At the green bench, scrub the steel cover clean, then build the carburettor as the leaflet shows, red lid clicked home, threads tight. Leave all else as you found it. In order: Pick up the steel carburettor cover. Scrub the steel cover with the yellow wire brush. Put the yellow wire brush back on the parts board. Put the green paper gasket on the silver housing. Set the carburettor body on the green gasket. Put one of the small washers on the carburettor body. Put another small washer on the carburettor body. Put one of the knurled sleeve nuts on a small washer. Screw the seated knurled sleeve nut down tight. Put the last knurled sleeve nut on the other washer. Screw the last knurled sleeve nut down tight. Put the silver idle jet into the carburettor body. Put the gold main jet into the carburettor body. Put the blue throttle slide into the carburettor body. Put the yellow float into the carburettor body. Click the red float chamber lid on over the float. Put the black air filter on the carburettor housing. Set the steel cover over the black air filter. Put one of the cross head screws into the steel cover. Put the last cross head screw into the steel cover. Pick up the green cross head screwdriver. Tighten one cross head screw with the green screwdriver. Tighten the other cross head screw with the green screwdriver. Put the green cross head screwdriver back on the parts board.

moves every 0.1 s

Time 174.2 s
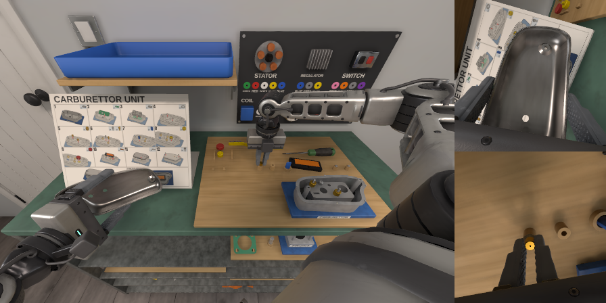C540 R530599356500600500600500500012e592532321 L436578312518520596511597477089e380530218 E467540

R503474498
R508473494
R522475486
R537479477
R545479472
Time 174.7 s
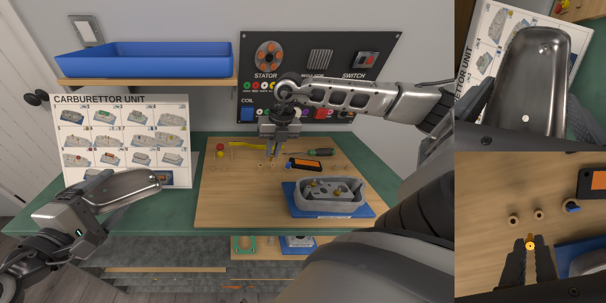C540 R539586351500600500600500500012e601530312 L437578312519520596511597477089e380530218 E467540

R547479470
R548481470
R548485470e526511448
R546493471e522514447
R543501473e516512449
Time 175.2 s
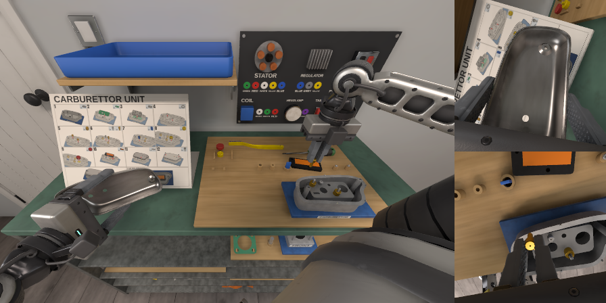C540 R564578335499600501600501500012e616534286 L436577312519520596511597477089e379530218 E467540

R536509478e510508457
R526515484
R514518492
R505518497
R500512500
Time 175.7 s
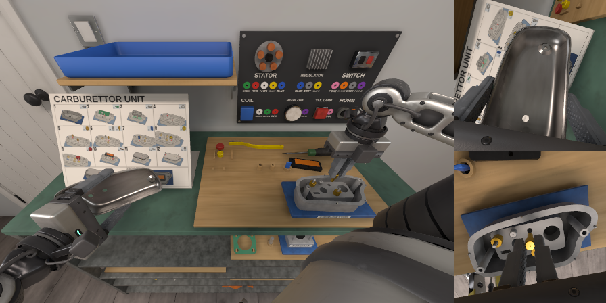C540 R576585328500600500600500500012e620536271 L436577312519520596511597477089e379530218 E467540

R499506500
hold
hold
hold
R500503501
R500506501500499500500
